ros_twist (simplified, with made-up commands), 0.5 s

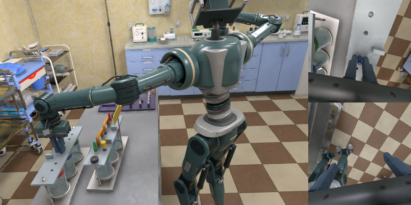R 281 -386 340, 0 0 -100, 0 -100 0, 110. L 190 737 168, 0 -1 -100, 63 78 0, 14. Base. Camera -626 875 731, 71 -54 -46, -63 -78 -5

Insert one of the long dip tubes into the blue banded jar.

right_twist: {linear: {x: 0.000, y: 0.000, z: 0.000}, angular: {x: 0.00, y: 0.00, z: 0.00}}
right_gripper: {position: 0.110}
left_twist: {linear: {x: 0.002, y: -0.001, z: -0.014}, angular: {x: 0.00, y: 0.00, z: 0.00}}
left_gripper: {position: 0.010}
cmd_vel: {linear: {x: 0.000, y: 0.000}, angular: {z: 0.000}}
